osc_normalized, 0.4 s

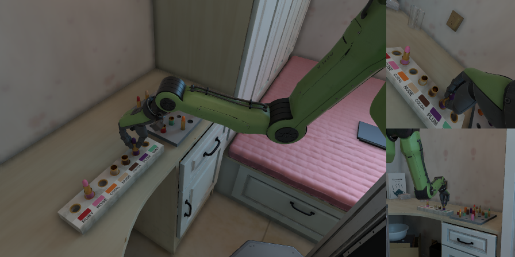R 569 -211 73, 2 0 -100, 99 -16 2, 4, tips 15 37 123, 25 54 125, 6 58 124, -10 43 56. Camera 370 276 601, 5 -74 -67, -99 -12 6

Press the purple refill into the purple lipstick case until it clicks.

[0.000, -0.001, 0.105, -0.002, -0.004, -0.007, 0.86, -0.009, -0.112, 0.040, 0.015, 0.054, 0.019, 0.001, 0.062, 0.023, 0.000, 0.000, 0.000]
